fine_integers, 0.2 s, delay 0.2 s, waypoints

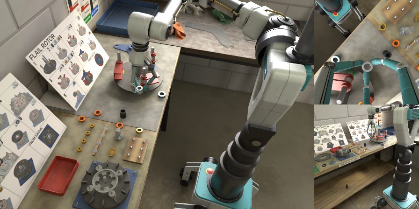R 500 -16 929, 1 1 -100, 94 34 1, 21, tips 0 -15 199, 16 9 199, -15 8 199. Base. Camera 234 673 1624, 18 -66 -73, -95 -31 5
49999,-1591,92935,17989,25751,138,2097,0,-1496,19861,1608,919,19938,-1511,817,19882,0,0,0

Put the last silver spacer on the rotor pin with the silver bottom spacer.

51515,-10640,99307,17941,25822,-46,710,0,-21,19376,-555,-340,19062,480,-253,19046,-18,46,-4
